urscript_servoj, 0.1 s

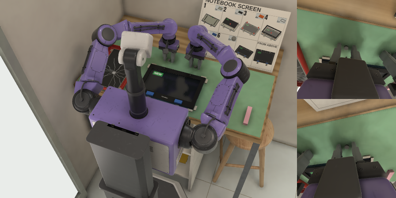R joints 112 12 60 69 -32 -91 74, 586 -59 25, 0 0 -100, 0 -100 0, 32. L joints 120 11 48 71 -25 -84 66, 586 86 26, 0 0 -100, 0 -100 0, 33. Torso joints 636. Base. Camera -562 -357 1228, 56 28 -78, 39 -92 -6
servoj([1.9613, 0.2085, 1.0410, 1.1967, -0.5669, -1.5914, 1.2939]) # right
rq_move(167) # right
servoj([2.0864, 0.1997, 0.8358, 1.2471, -0.4316, -1.4655, 1.1461]) # left
rq_move(167) # left
set_torso([0.636])
set_base([0.000, 0.000, 0.0000])

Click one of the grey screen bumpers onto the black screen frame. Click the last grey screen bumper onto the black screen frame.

rq_move(254) # right
rq_move(255) # left
set_base([0.000, 0.000, 0.0002])
